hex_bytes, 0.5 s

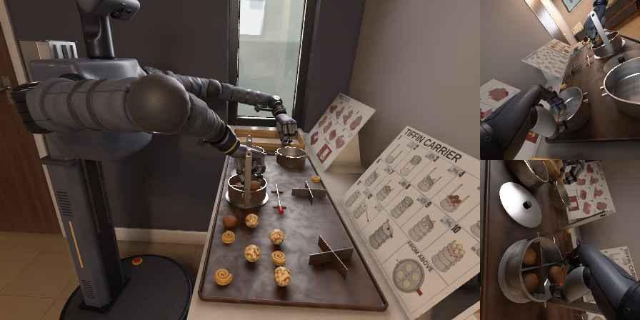R 55 381 718, 30 91 -28, 74 -4 68, 22, tips 15 21 124, 15 71 125, 7 44 67, -10 41 59, -22 41 54. L 214 374 1100, 11 93 -36, -28 38 88, 20, tips 15 -29 125, 24 -64 125, 6 -65 125, -10 -40 66, -21 -39 60. Base. Camera 454, 1 39 92, 100 -3 0

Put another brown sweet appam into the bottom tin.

828802857800800800EED7FD7E680C7FB80D80E800800800800800800800800800800800800800800800CA4800800800800800800800800800800800800800800800800800800
